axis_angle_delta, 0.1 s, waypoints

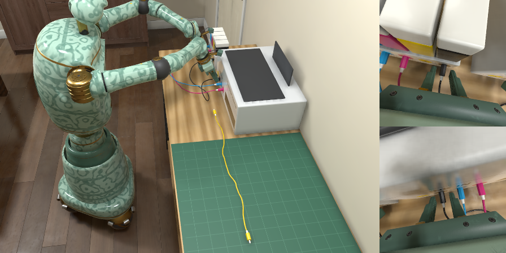R 694 39 902, 47 -2 -88, -3 -100 0, 32. L 698 219 901, 50 0 -86, -3 -100 -1, 32. Base. Camera 339 -1358 1935, 11 71 -69, 99 -16 0

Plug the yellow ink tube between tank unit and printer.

right position: -1.1 -0.8 3.0; rotation: -0.31 -0.94 -0.18 0.5; gripper: 2.7
left position: -1.6 -0.3 2.5; rotation: -0.45 0.89 -0.07 0.1
base: 0.1 0.0 0.0
